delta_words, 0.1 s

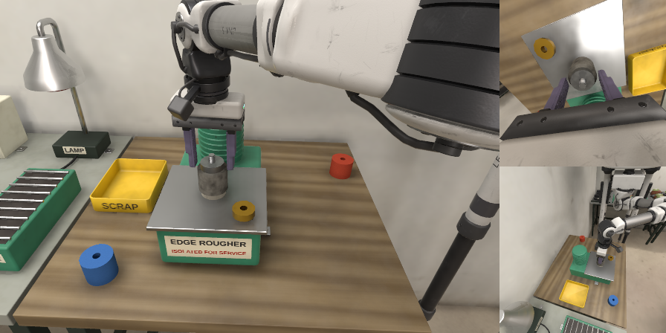R -62 309 487, 0 100 0, -99 0 11, 56. Base. Camera 480, 1 55 84, 100 -2 0

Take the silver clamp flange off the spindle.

R tipaway 0 close 40 B500500500
